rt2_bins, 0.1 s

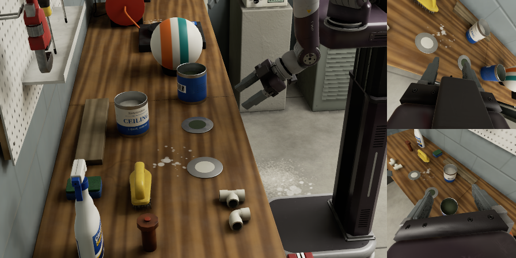R 490 -71 1232, 62 54 -57, 75 -62 23, 94. L 393 322 1056, 77 -11 -63, 17 -92 36, 59. Camera 643 1696 1795, -6 -85 -52, -100 8 -2

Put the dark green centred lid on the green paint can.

0 128 128 128 128 128 128 0 133 131 123 121 130 141 111
